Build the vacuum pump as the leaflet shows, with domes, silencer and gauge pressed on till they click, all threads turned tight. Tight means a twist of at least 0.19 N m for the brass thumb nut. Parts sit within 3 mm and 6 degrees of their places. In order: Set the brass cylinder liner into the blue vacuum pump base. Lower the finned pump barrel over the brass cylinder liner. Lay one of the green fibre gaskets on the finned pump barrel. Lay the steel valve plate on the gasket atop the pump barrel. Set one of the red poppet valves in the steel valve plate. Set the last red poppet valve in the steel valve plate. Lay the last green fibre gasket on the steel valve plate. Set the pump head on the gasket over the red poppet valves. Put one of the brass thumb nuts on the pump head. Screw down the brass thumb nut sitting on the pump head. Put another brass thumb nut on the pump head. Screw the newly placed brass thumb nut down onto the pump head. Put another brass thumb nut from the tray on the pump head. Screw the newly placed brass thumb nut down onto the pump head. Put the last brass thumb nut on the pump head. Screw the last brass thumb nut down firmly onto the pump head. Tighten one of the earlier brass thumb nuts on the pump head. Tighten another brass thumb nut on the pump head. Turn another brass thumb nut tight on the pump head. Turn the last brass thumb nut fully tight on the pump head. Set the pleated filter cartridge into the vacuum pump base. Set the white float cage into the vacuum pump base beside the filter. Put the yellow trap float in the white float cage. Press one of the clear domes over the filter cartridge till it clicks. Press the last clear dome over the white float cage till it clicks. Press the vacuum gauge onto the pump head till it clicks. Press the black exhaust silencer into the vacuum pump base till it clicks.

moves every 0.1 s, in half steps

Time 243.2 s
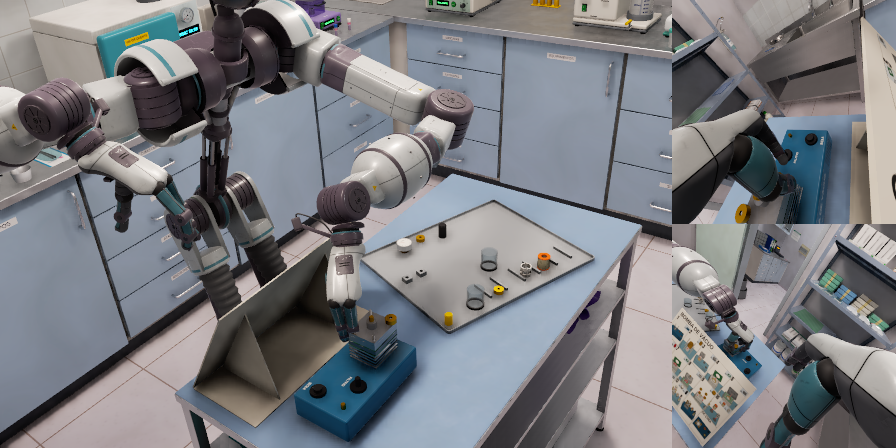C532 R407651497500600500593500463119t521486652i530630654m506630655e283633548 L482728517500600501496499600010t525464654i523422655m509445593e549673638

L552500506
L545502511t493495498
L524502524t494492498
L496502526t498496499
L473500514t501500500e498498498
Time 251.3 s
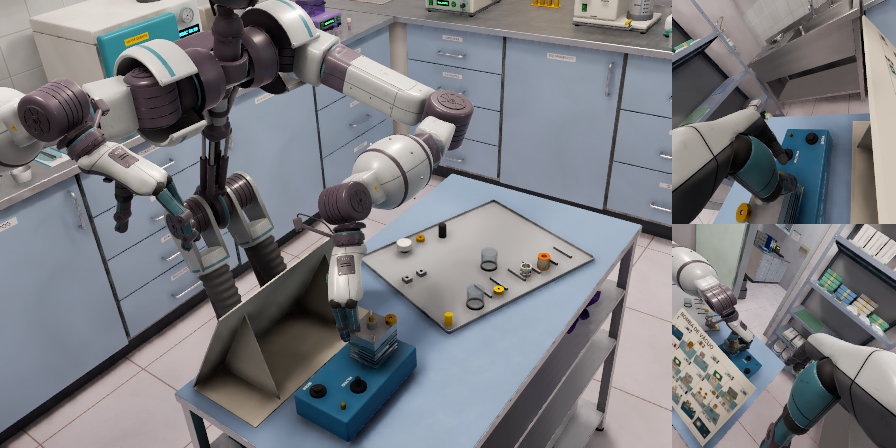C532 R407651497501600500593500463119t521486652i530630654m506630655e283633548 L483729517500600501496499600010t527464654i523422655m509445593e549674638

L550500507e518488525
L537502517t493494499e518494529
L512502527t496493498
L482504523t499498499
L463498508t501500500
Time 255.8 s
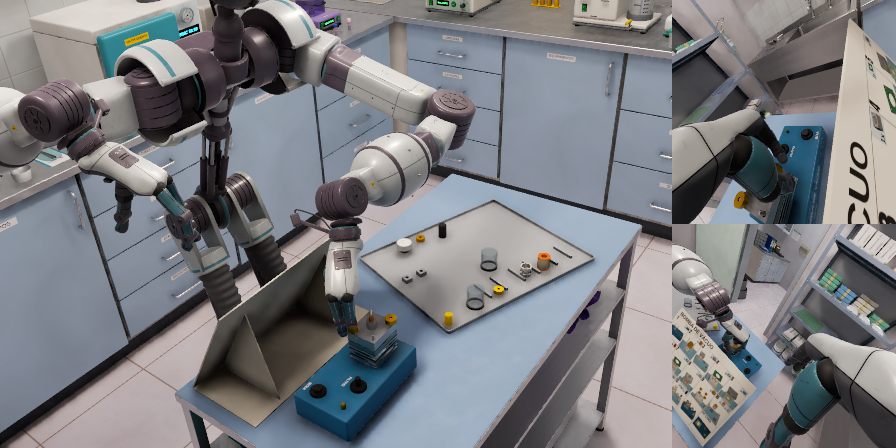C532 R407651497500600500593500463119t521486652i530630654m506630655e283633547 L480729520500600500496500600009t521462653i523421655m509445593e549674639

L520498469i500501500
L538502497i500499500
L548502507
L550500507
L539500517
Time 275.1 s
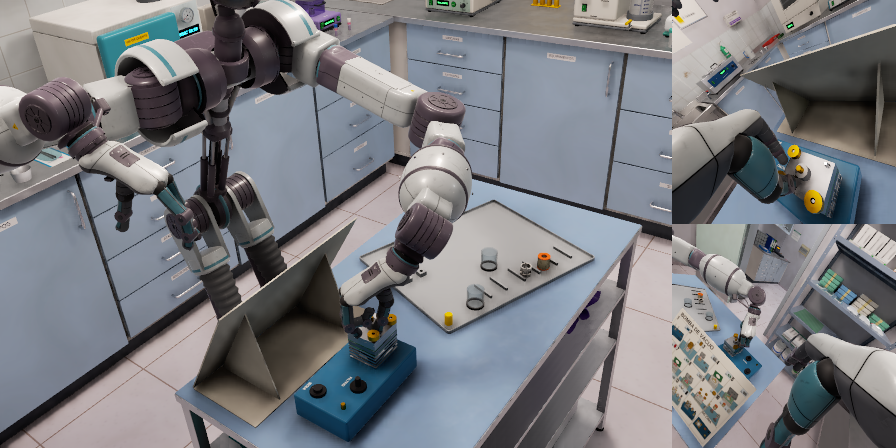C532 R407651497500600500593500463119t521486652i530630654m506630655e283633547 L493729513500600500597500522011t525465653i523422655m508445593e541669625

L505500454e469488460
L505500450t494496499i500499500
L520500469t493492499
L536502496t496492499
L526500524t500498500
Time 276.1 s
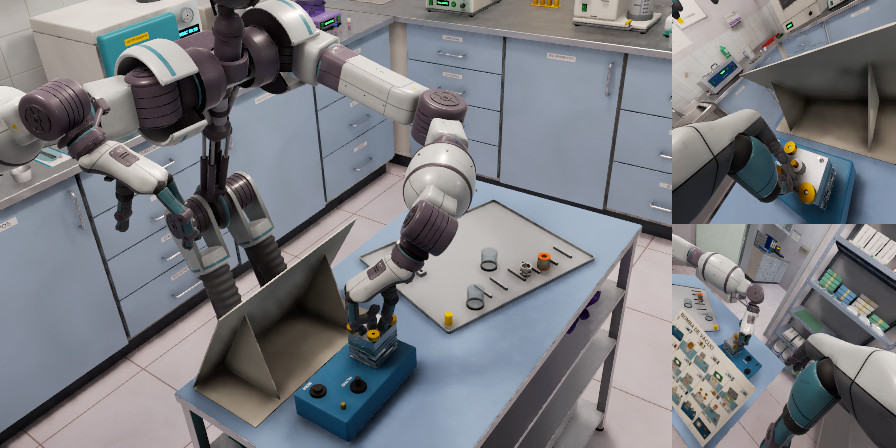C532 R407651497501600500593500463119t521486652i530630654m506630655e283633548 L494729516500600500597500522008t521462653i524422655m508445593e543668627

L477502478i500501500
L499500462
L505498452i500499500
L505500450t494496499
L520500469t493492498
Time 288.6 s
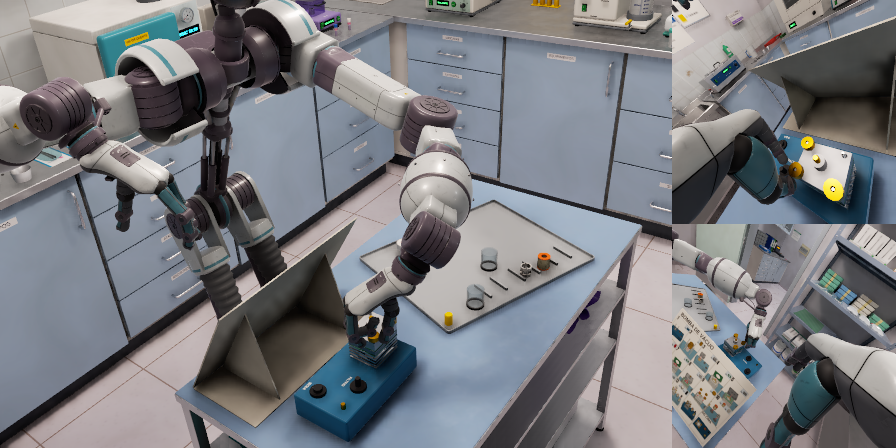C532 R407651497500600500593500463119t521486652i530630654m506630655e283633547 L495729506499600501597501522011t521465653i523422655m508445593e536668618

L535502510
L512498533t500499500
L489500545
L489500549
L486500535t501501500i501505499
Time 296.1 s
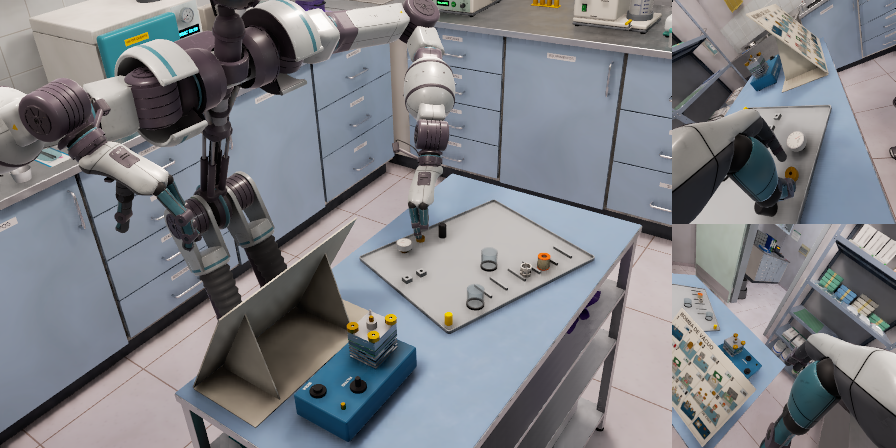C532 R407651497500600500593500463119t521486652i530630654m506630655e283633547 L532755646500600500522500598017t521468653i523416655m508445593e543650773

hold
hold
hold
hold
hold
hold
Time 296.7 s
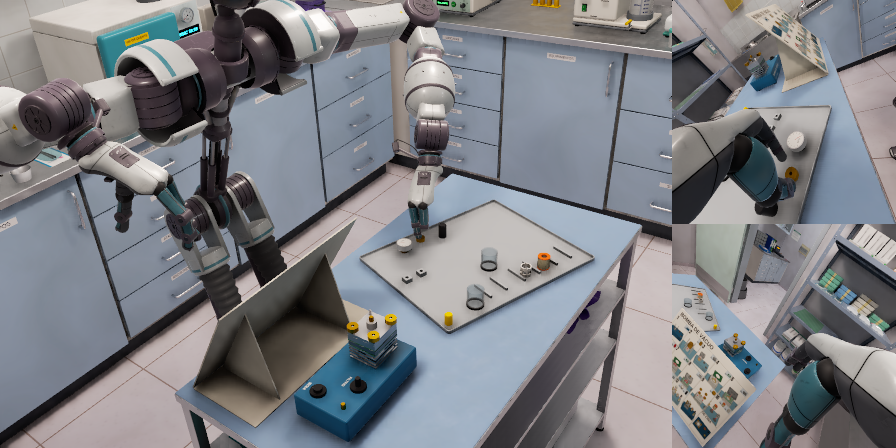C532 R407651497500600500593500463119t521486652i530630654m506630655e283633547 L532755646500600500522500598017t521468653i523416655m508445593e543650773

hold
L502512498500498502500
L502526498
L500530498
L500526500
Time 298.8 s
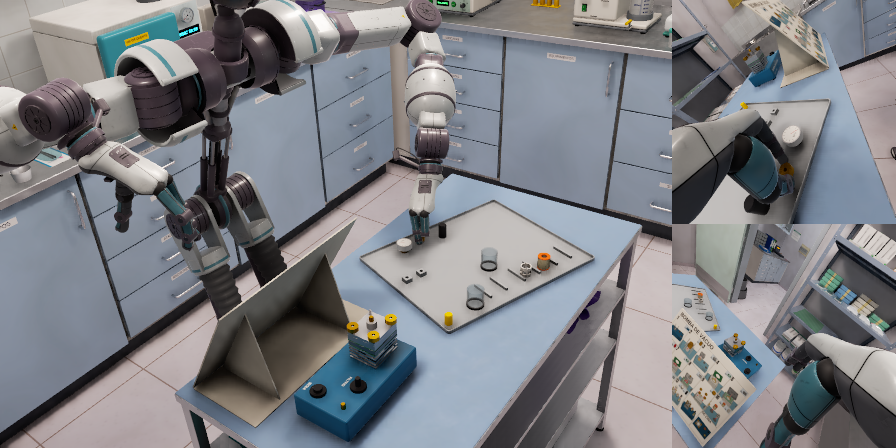C532 R407651497500600500593500463119t521486652i530630654m506630655e283633547 L532761646499600500520500598007t522463653i524424655m508446589e544653771

L500476500m500500496
L500452496500502500500m500500496
L499430480500506500500m500500496
L497422460500512500500
L495434429500518500500m500500496e535508452
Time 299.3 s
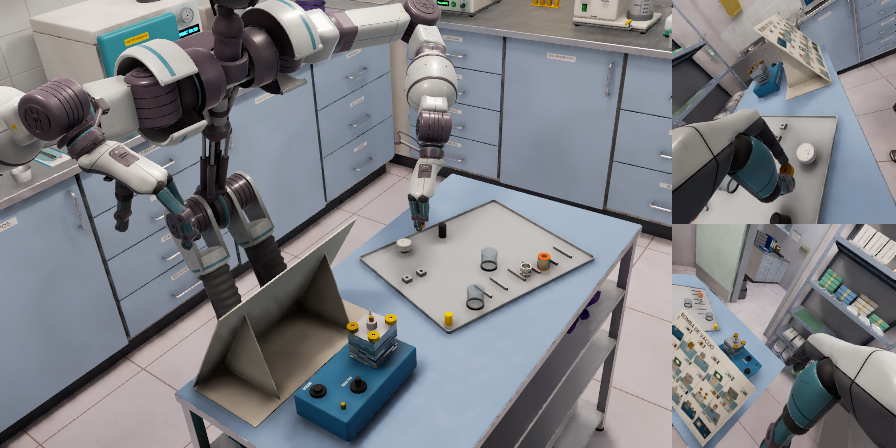C532 R407651497501600500593500463119t521486652i530630654m506630655e283633547 L532747641500600500524500597007t522463653i524424655m508446583e544650771

L494452407500524500500
L495462395500528500500
L491466395502528500500m500499498
L487466397500526500500
L483464399500526500500
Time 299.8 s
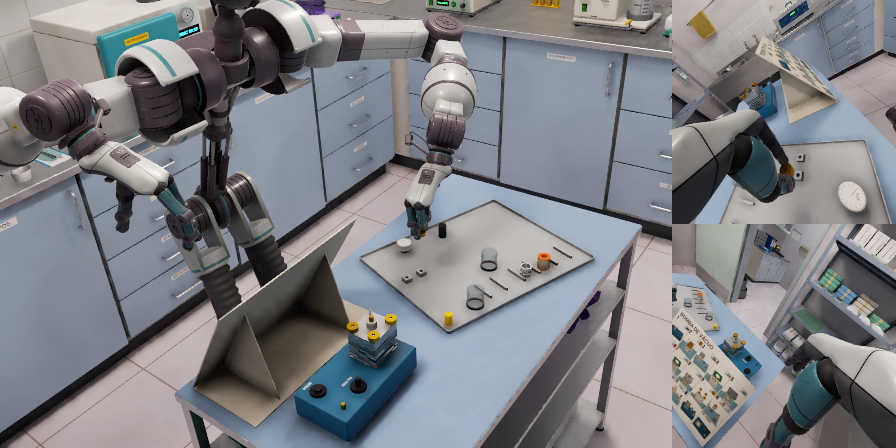C532 R407651497500600500593500463119t521486652i530630654m506630655e283633547 L530736615500600500547500588008t522463653i524424655m509445579e558658746

L481464400500528500500e540516384
L479466398498528500500e534512380
L475466398498528500500e528510380
L471466400500528500500e522510377
L469466402500528500500e515506375
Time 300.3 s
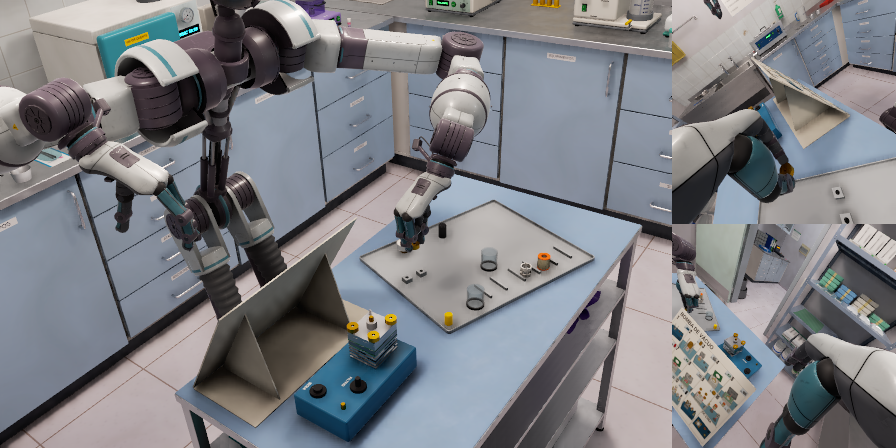C532 R407651497500600500593500463119t521486652i530630654m506630655e283633547 L522726585500600500571500571008t522463653i524424655m509444579e567662714

L465470401500528498500e507506374
L463476401498528498500e501506372
L459482401498528500500e493506371
L455490403500528500500e485506371
L453490403500530500500e477504370
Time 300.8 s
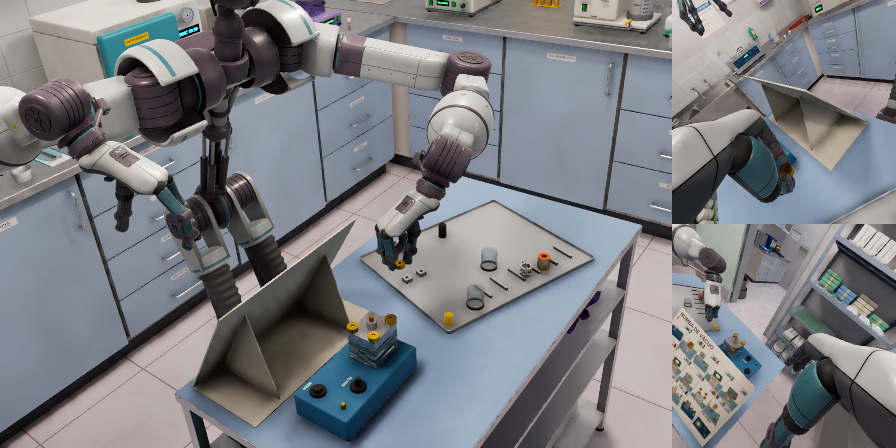C532 R407651497500600500593500463119t521486652i530630654m506630655e283633547 L511721558500600500587500549008t522463653i524424655m509444579e566663679

L448496404500530500500e469506372
L446496406498528498500e462504377
L446496412498526498500e456502383
L447500420500524500500e453502395
L460506441500518500500e461504421
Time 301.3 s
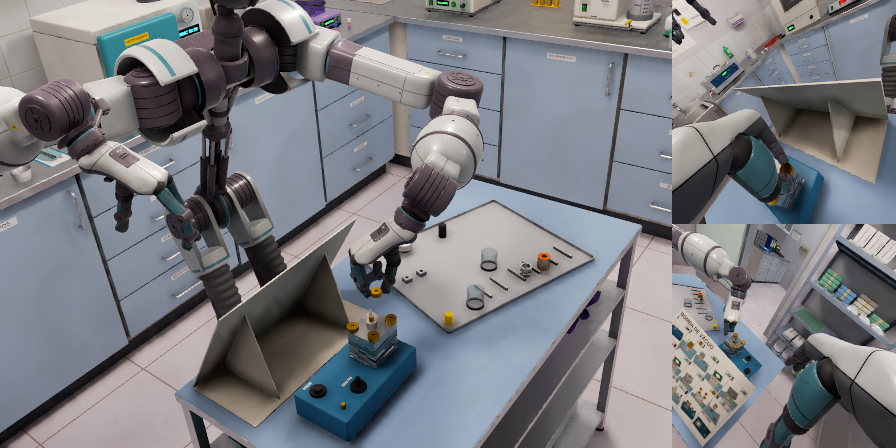C532 R407651497500600500593500463119t521486652i530630654m506630655e283632547 L497720534500600501597500526008t522463653i524424655m509444579e556664646

L476514464498512498500e475506452
L491514485
L498506496
L500502500
L500504500
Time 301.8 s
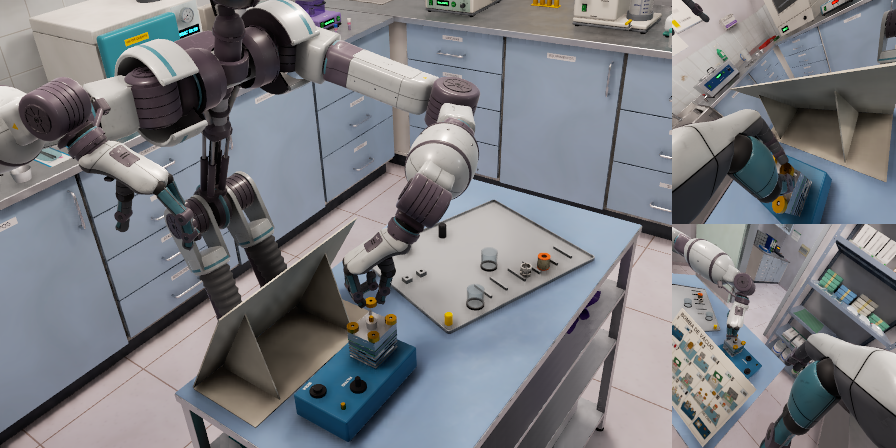C532 R407651497500600500593500463119t521486652i530630654m506630655e283633547 L495723531501600500598499522008t522463653i524424655m509444579e552666640

hold
L500500500
hold
hold
hold
hold
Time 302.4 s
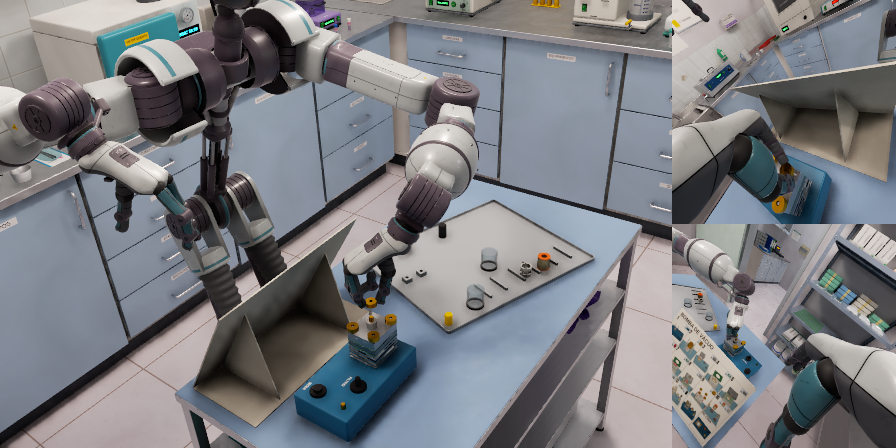C532 R407651497500600500593500463119t521486652i530630654m506630655e283633547 L495723531501600500597499522008t522463653i524424655m509444579e552666640

L498502500502500502500
L496504502
L496508502
L498508502
L498510500
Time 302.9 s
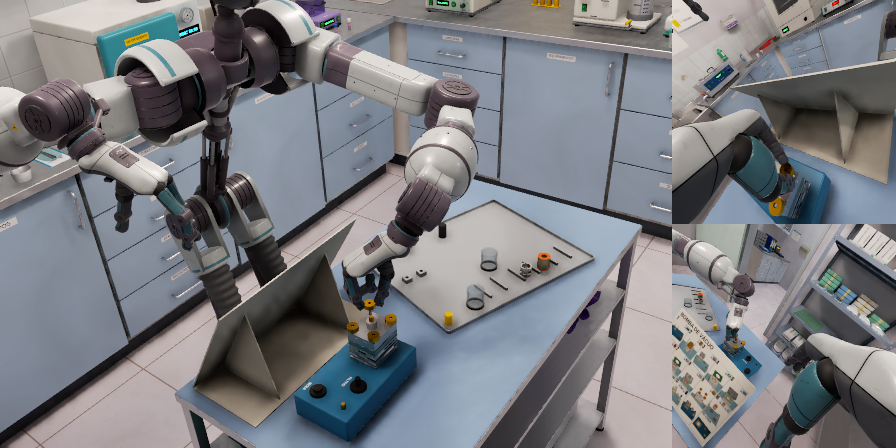C532 R407651497500600500593500463119t521486652i530630654m506630655e283633547 L494725531500600501597500522008t522463653i524424655m509444579e552667640

L500510500
L500510500
L500508500
L500510500
L500510500
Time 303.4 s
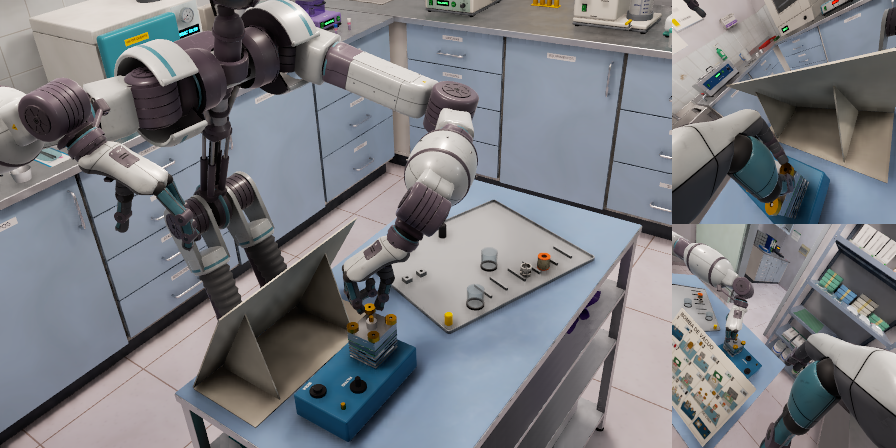C532 R407651497500600500593500463119t521486652i530630654m506630655e283633547 L494728531500600501597500522008t521463653i524424655m509444579e551669640

L500508500
hold
L500500500
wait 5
Lt500494498i501506498
Lt500499500i500501500
Lt500501500i500499500
hold
Lt500501500i500499500
L498502498i500499500
L495504482t500503500i499496500
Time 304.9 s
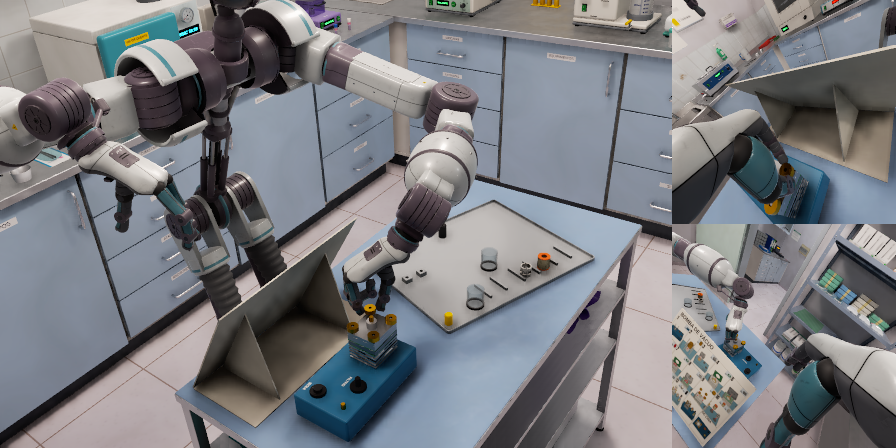C532 R407651497500600500593500463119t521486652i530630654m506630655e283633547 L494728531500600501597500522011t521465653i524422655m509444579e551669640

L494504470500500502500t500504500
L511504479
L528502494m500500501
L526500504t500498500m500502505
Lm500503505
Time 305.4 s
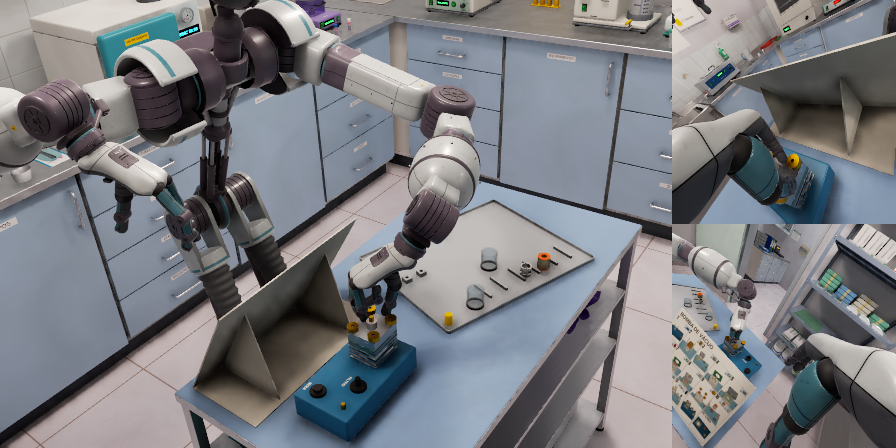C532 R407651497501600500593500463119t521486652i530630654m506630655e283633547 L497729527499600501597501522014t523466653i523418655m509445580e550670637

Lt498500500m500502504
Lm500500503
hold
L500500498m500499502
L497500508t499497500i501503500m500499508
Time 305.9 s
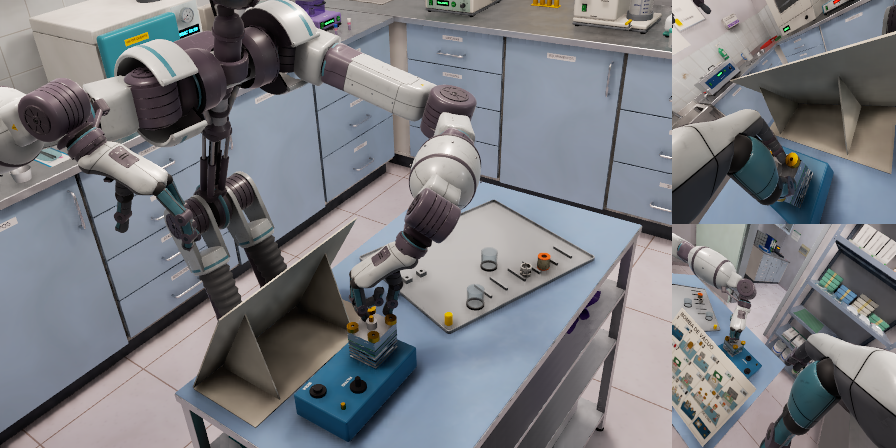C532 R407651497501600500593500463119t521486652i530630654m506630655e283633547 L498729528499600501597501522013t522466653i523418655m509447586e550670637

L492500526t499497499i501505499m500499507
L491500541t500493499i501508498m500499502
L499500550t501492498i502512497m500500496e523496540
L489500539i502513497
L469498514t500495499m500500496
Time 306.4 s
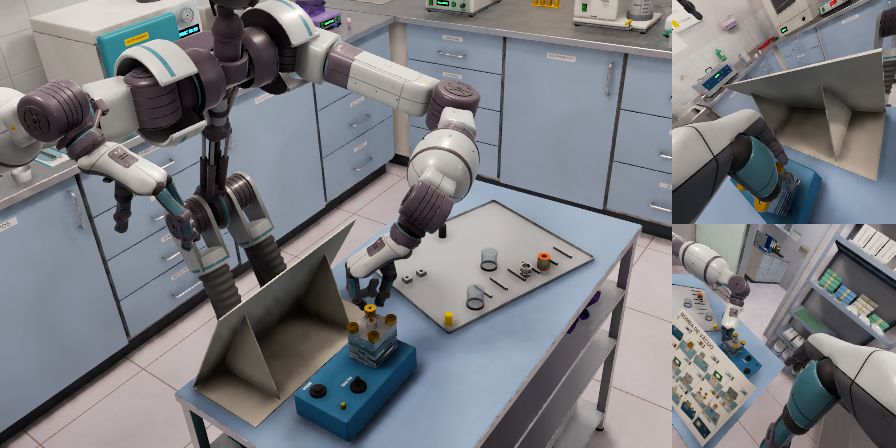C532 R407651497501600500593499463119t521486652i530630654m506630655e283633548 L495728537500600500597500522001t522458652i524427653m509446588e554670645

L465502488t499505502i499494502m500500503
L490502465t499506502m500500503
L509500457
L513500453t493503500m500500503
L517500461t492498499e484492469
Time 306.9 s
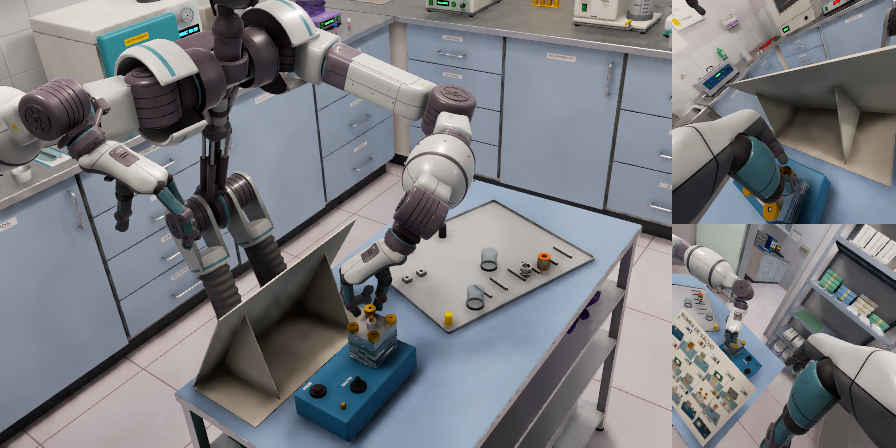C532 R407651497500600500593500463119t521486652i530630654m506630655e283633547 L493729530499600501597501523015t527469655i523421655m509446591e550671638

L527500480t492493498e497490490
L526500506t496495499
L510500531t500498500
L499498544
L499500550i500502499
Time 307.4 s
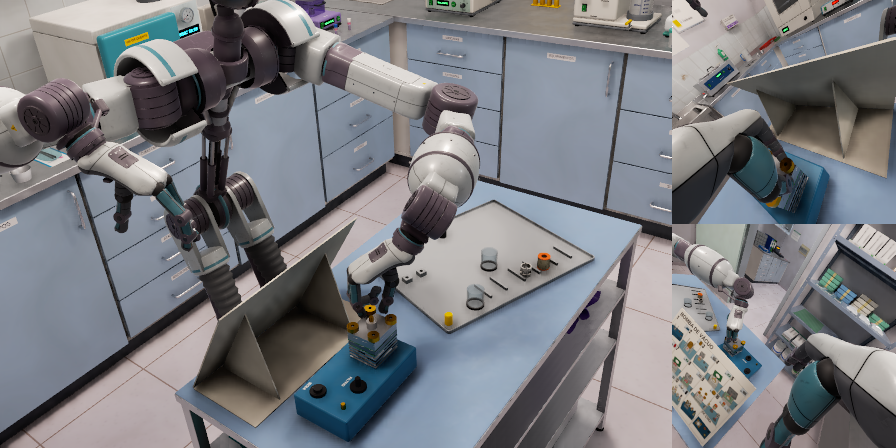C532 R407651497501600500593500463119t521486652i530630654m506630655e283633548 L496729532499600500597501522011t520462653i523416656m509446593e552670641

L487500537i501506498
L465500512i501506498
L463500487i500501500e490496477
L490502467
L511498457
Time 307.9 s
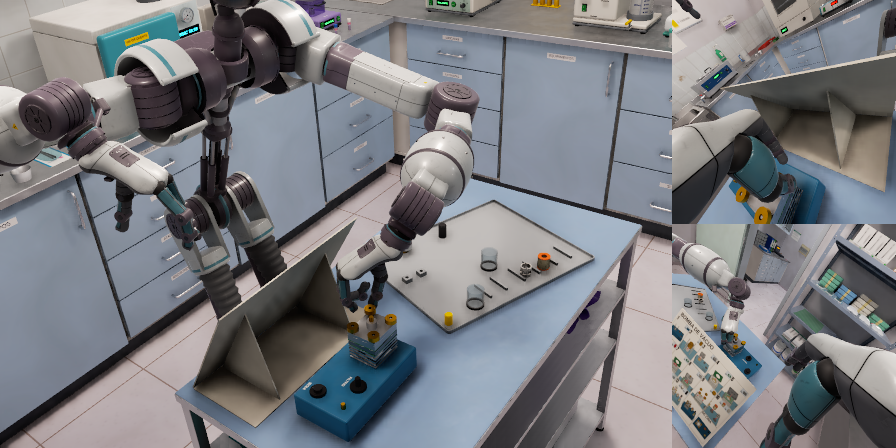C532 R407651497501600500593500463119t521486652i530630654m506630655e283632547 L491729534499600501597500522010t526464654i523421655m509446593e552670641

L513500453
L515502463t493494499
L525502482t494492498
L526500508t498495499
L510498531t501499500e518496527
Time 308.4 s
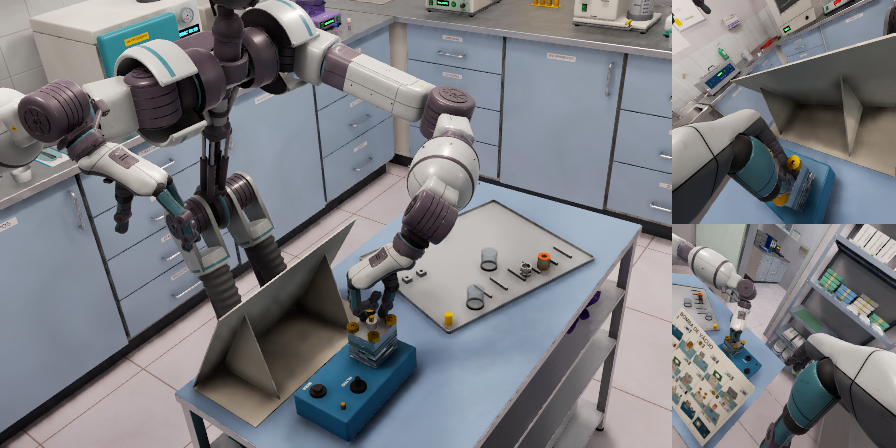C532 R407651496501600500593500463119t521486652i530630654m506630655e283633547 L497729528499600501597501522006t520461653i523421655m509446593e550670638

L499500544t501502500e522496534
L499500550
L487502537t501501500i501506499
L465500514
L463500487
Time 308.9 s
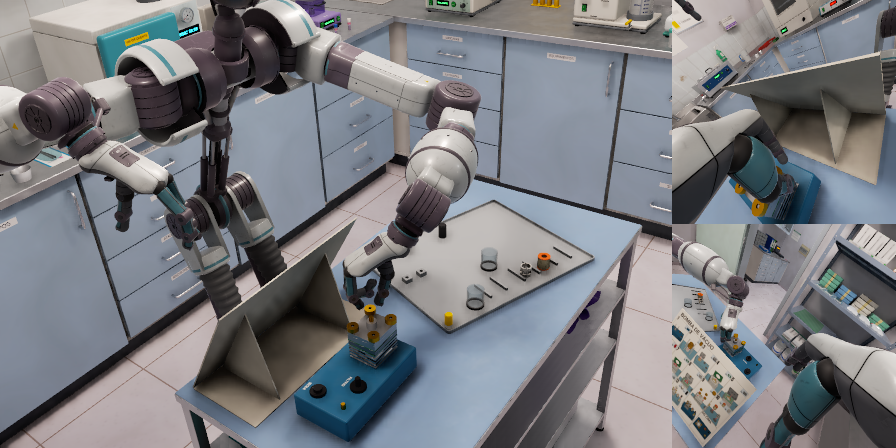C532 R407651497500600500593500463119t521486652i530630654m506630655e283633547 L493729537499600500597501522008t521463653i523422655m509446593e553671645

L490500467i500499500
L511500457i500499500
L513500453t495499500e481492461
L515502461t493495499
L527502482t494492498
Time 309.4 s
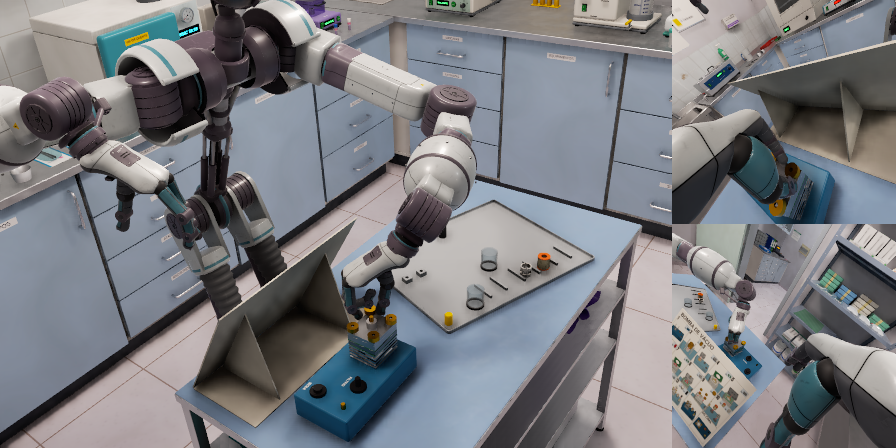C532 R407651497500600500593500463119t521486652i530630654m506630655e283633547 L494729528499600501597501522012t522466654i523421655m509446593e549670636

L526500508
L510498531t500499500
L497500544
L499502550t501502501
L489502537t501501500i501506499e516496527
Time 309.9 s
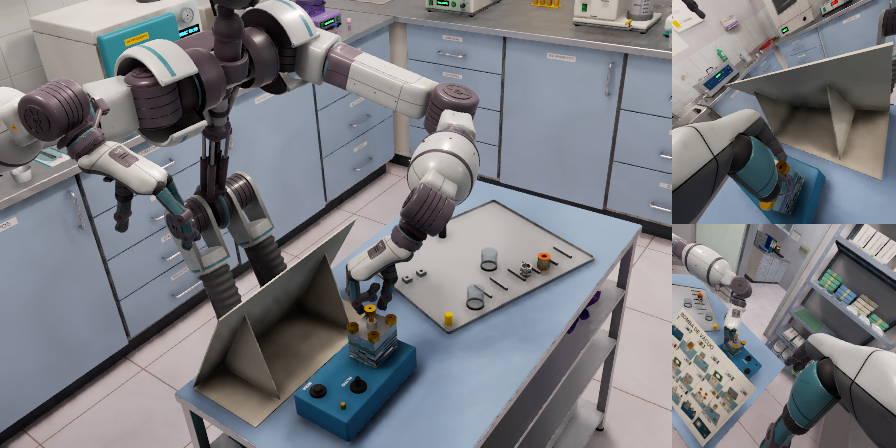C532 R407651497501600500593500463119t521486652i530630654m506630655e283633548 L496729535499600500597501522010t520462653i523417656m509446593e553671644

L465500514i501506499
L463498487i500502500
L488502467i500499500
L511500457
L513500453
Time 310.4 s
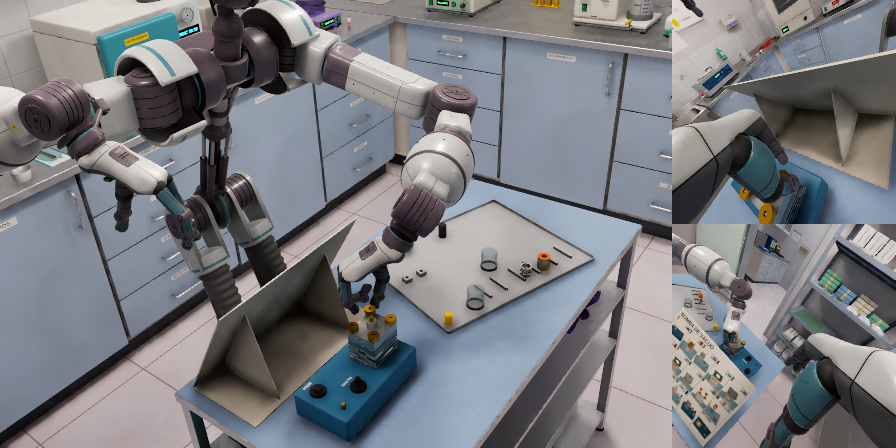C532 R407651497501600500593500463119t521486652i530630654m506630655e283633547 L492728532499600501597500523013t528467654i524421655m509446593e551670640

L517502461t493495499
L527502482t494492498
L526500508e509492513
L508498531t500499500
L497498544
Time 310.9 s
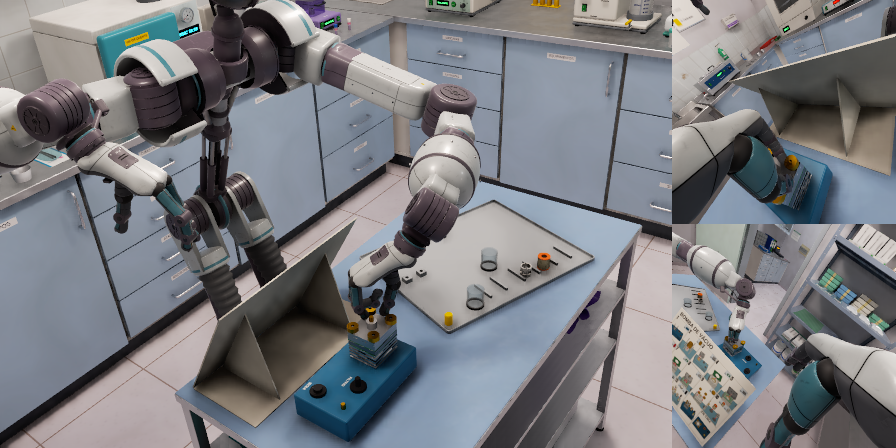C532 R407651496501600500593500463119t521486652i530630654m506630655e283632548 L497728529499600501598501522008t520461652i523419655m509446593e551669639

L499502550i500503500
L489502537t501501500
L465500512i500506499
L463500487i500501499
L488500467e486494467
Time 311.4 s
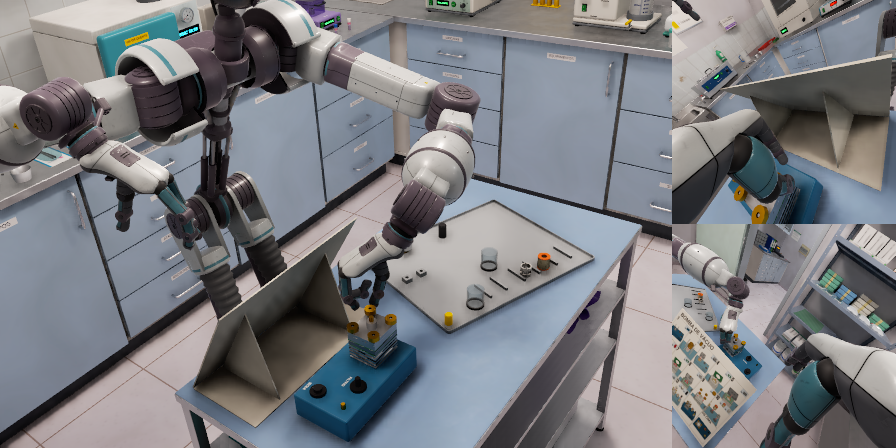C532 R407651497500600500593500463119t521486652i530630654m506630655e283632548 L491729536499600500597501522008t521463653i523423655m509446593e552671643

L511500457i500499500e484490465
L513500453t495498500
L517502463t493494499
L527502484t494492498
L526500508t498495499
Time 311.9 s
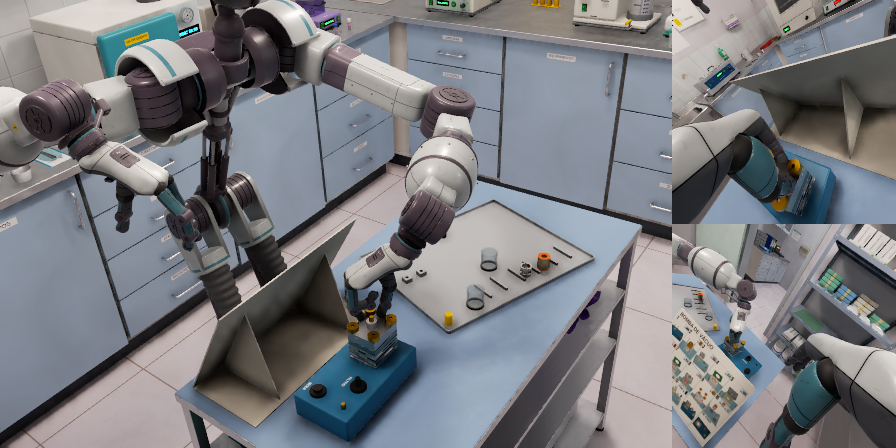C532 R407651497500600500593500463119t521486652i530630654m506630655e283633547 L496729527499600501597501522009t520463653i523421655m509446593e549670637

L508498531t501499500
L497500544t501502501
L499502550
L489502537e516496527
L465500512i501506499
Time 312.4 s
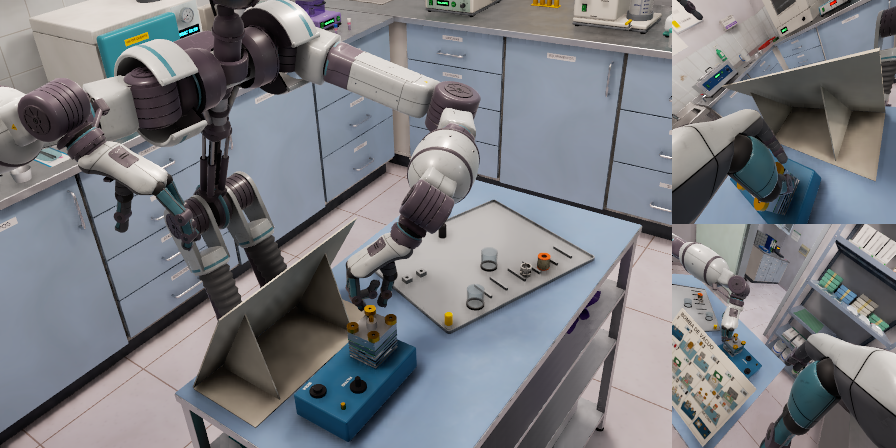C532 R407651497501600500593500463119t521486652i530630654m506630655e283633547 L496729536499600500597501522009t521463653i523419655m509446593e554670645

L463498485i500501500
L488502467
L511500459
L513500453
L517502461t493494498
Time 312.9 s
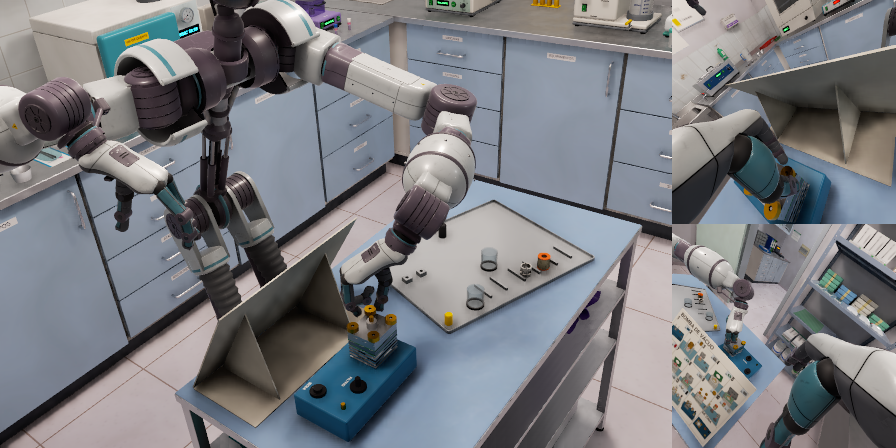C532 R407651497500600500593500463119t521486652i530630654m506630655e283633547 L493728530499600501597501523015t525469655i523422655m509446593e550670638

L527502482t494491498
L528500500t498495499
L518498505t501500500e506492504
hold
Lt500504501
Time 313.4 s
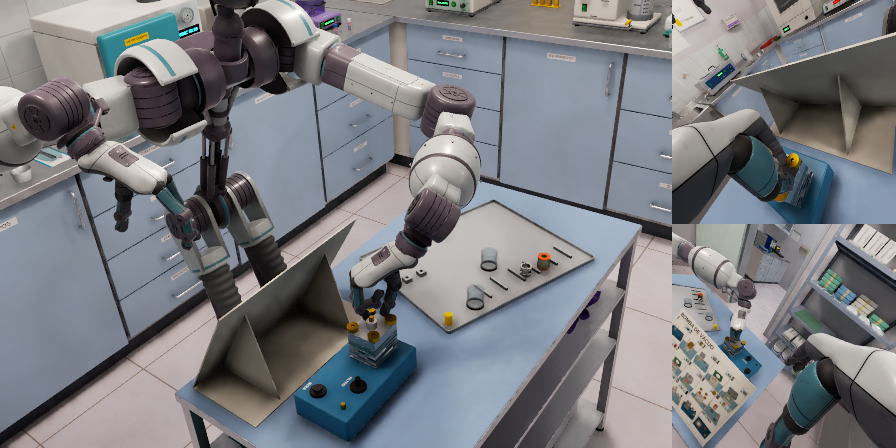C532 R407650497501600500593500463119t521486652i530630654m506630655e283633548 L498728528499600501597501522006t522460653i523421655m509446593e550669637

Lt499503501
Lt499503501
L500502504
L495502518t498503500
L492502534
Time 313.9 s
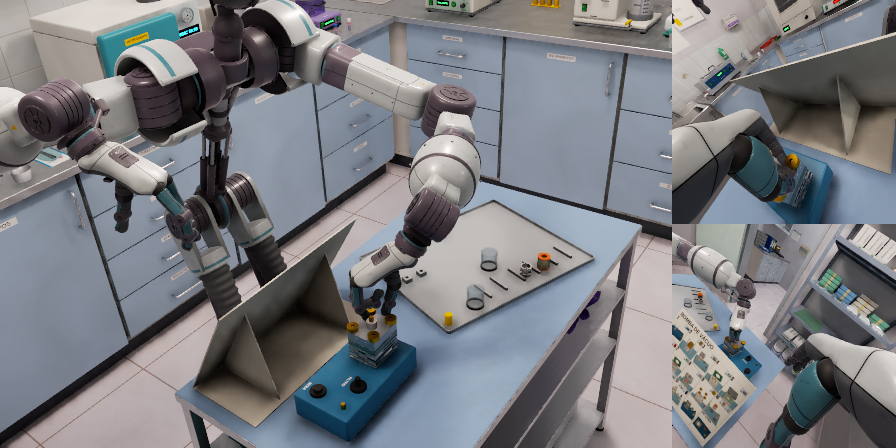C532 R407651497501600500593500463119t521486652i530630654m506630655e283633548 L497729529499600501597501522010t521463654i523420655m509446593e550670638

L495500546t500500499
L497500548i501505499
L478500529t501499500i501507498
L458498501e495496488
L474500476i499500500
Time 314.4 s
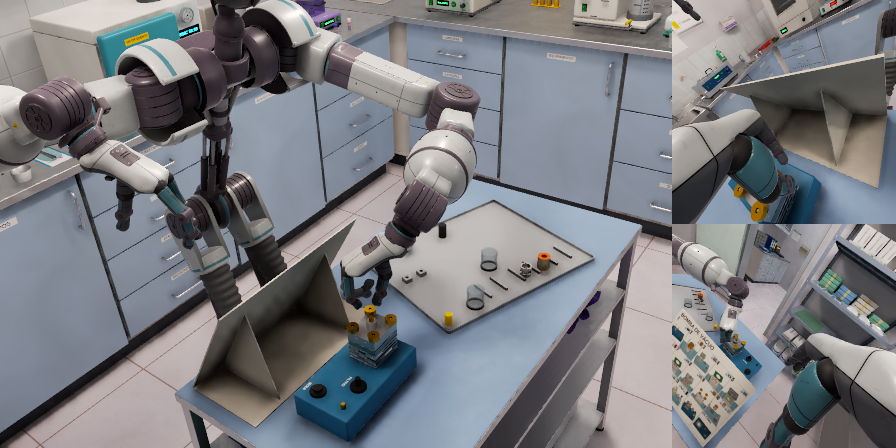C532 R407650497500600500593500463119t521486652i530630654m506630655e283633548 L492729537499600500597501522008t521463653i524423654m509446593e553671644

L503500458i500498501
L513502455t498499500
L513502457t493496499
L520502473t493492498
L528500494t496492498
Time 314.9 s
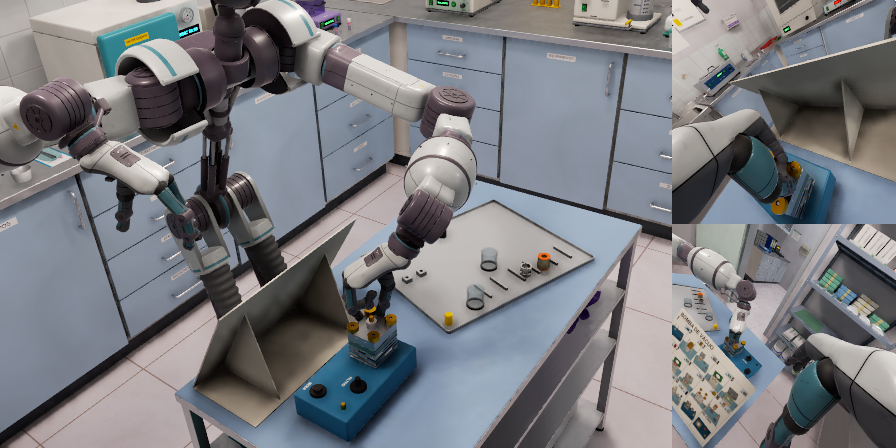C532 R407651497500600500593500463119t521486652i530630654m506630655e283633548 L494729527499600501597501522010t521464653i524421655m509446593e549670636

L519500519t499498500
L501500538t501501501e520496531
L497500548
L497500546i500504499
L478500527i501506499
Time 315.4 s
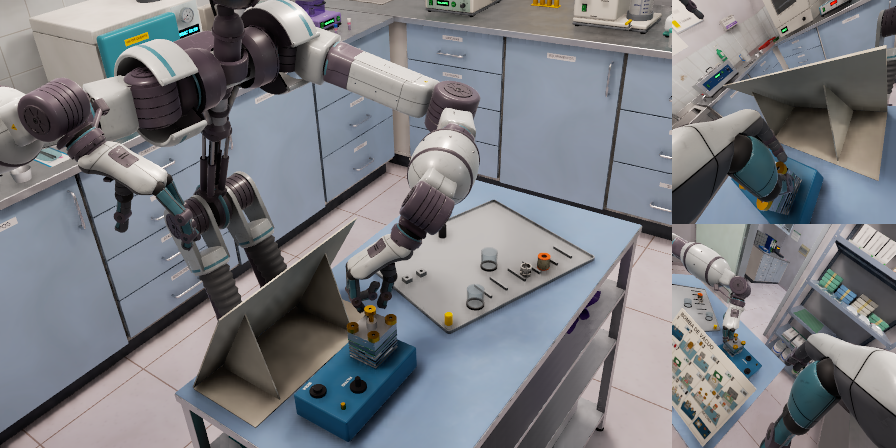C532 R407651497501600500593500463119t521486652i530630654m506630655e283633548 L496729536499600500597500522009t521462654i523419655m509446593e553670644

L458500499i500503499
L474500476
L503500460i500499500
L515498455e483490463
L513500455t493497499
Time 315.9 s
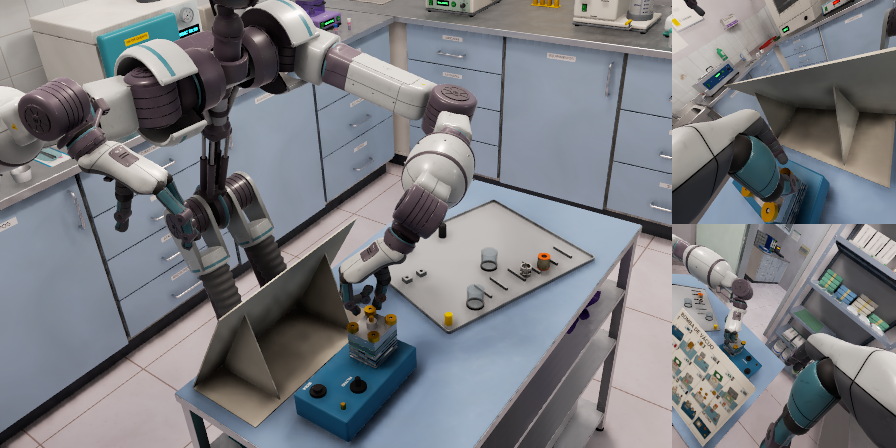C532 R407651497500600500593500463119t521486652i530630654m506630655e283633547 L493729531499600501597500523014t527469655i524421655m509446593e550670639

L520502471t492493498
L528502494t495493497
L519500519t500498499
L501498538
L497500548t502502501
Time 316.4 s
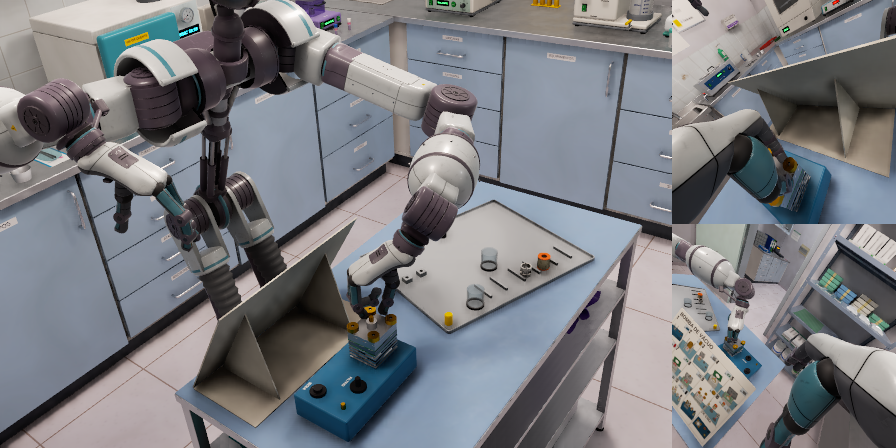C532 R407651497501600500593500463119t521486652i530630654m506630655e283633548 L496729531499600500597501522009t520461652i523418655m509446593e551670640

L497500546i500504500
L478500527i501506499e509496515
L458500499e495494488
L474500476i500501500
L503502462i500499500
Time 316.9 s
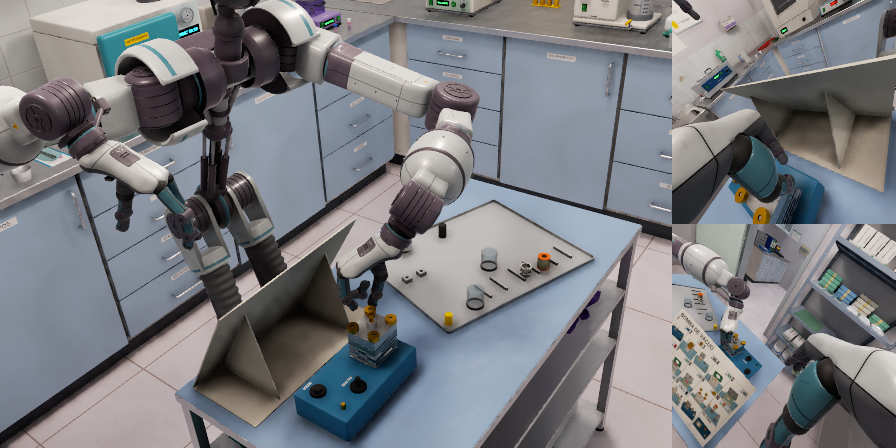C532 R407651497500600500593500463119t521486652i530630654m506630655e283632547 L491729535499600501598500522009t524463653i524422655m509446593e552670642

L515500455
L515502455t493497499
L520502471t492493498
L528500494t495493498
L519498519t499498500
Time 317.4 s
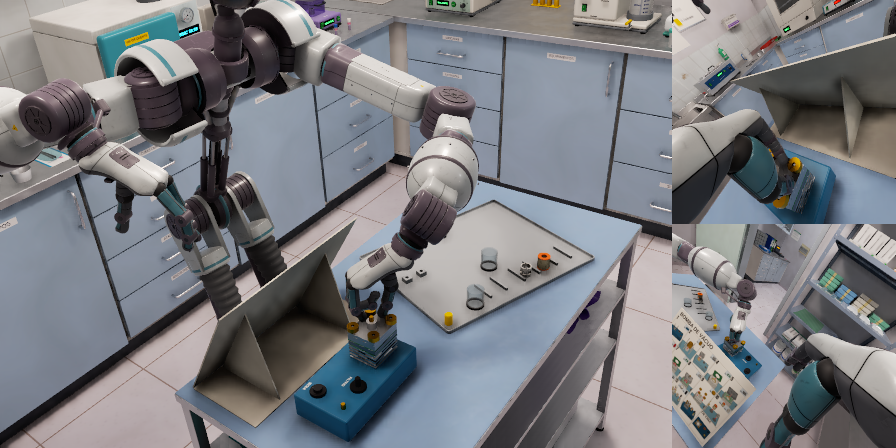C532 R407651496500600500593500463119t521486652i530630654m506630655e283632547 L496729527499600501597501522007t520461652i524421655m509446593e549670637

L501500538t501501501e520496529
L497500548
L497500546
L478500525i501506499
L458500499
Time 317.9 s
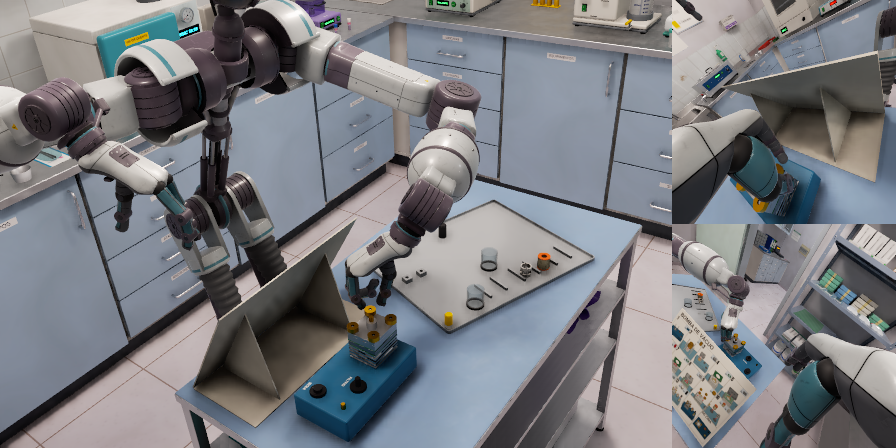C532 R407651497501600500593500463119t521486652i530630654m506630655e283633547 L494728537499600500597501523009t521463653i524421655m509446593e554670645

L474502476i499501500
L503500462
L515500455i500499500
L513502455t493497499e481492463
L520502471t493493498
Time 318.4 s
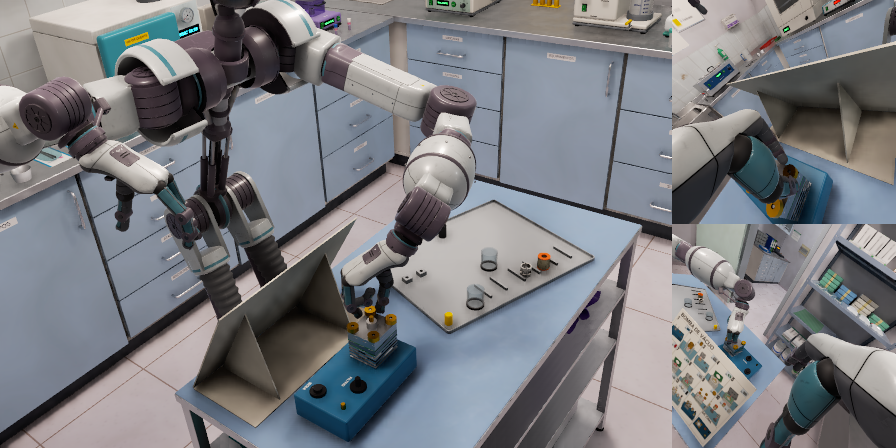C532 R407651497500600500593500463119t521486652i530630654m506630655e283633547 L494729529499600501597501523014t523468654i524421655m509446593e549670637

L528500494t496493498
L519500521t499498499
L501498538t500501500
L497498546t501502501
L497500546i500504500
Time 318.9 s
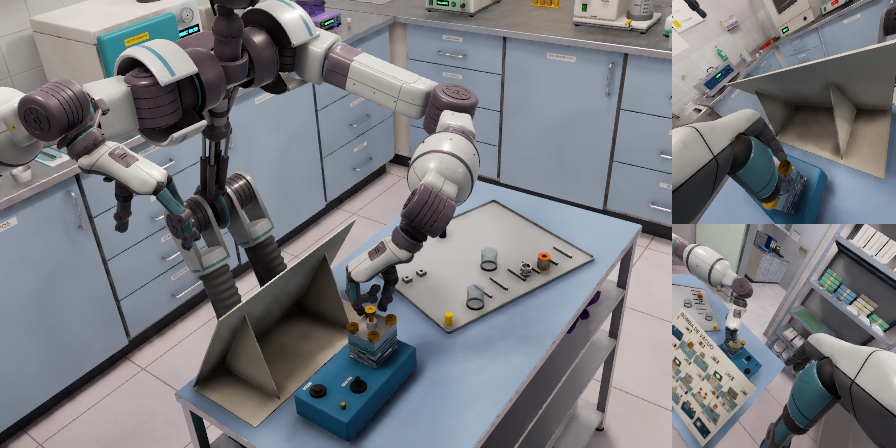C532 R407651497501600500593500463119t521486652i530630654m506630655e283633548 L496728533499600500597501522011t520462653i523416655m509446593e552670642

L478502527i500506499
L458502499t501500500e495496488
L474500476i500501500
L503498460i500499500
L513500455
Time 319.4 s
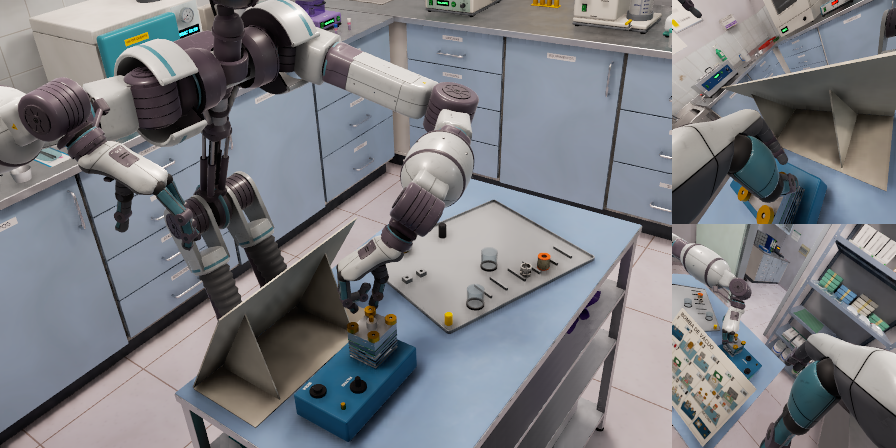C532 R407651497501600500593500463119t521486652i530630654m506630655e283633547 L492729533499600501597500522012t527466654i523422655m509446593e551670641

L513500455t493496499
L520502471t493492498
L528502494t495492498
L521500521t500498499
L501498538t501501500e520496531
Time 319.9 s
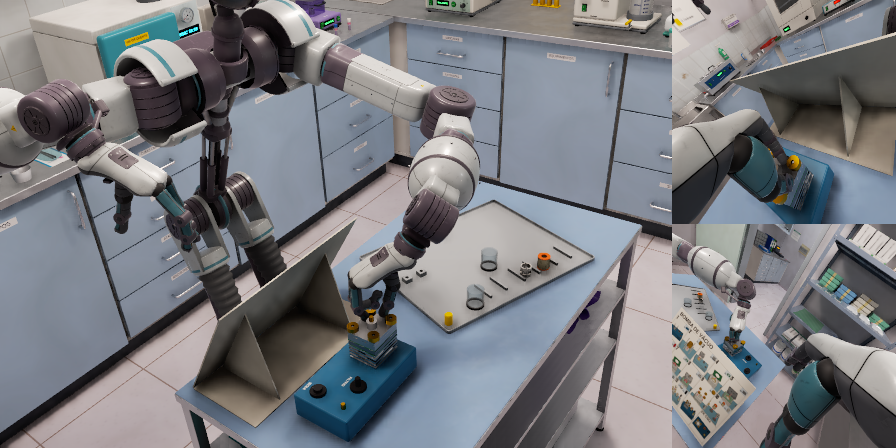C532 R407651496501600500593500463119t521486652i530630654m506630655e283633547 L497729528499600501597501522007t520461652i523421655m509446593e550670638

L497500548t502502501
L497500548i501504500
L478502527i501506499
L458500499
L474500474i500501500
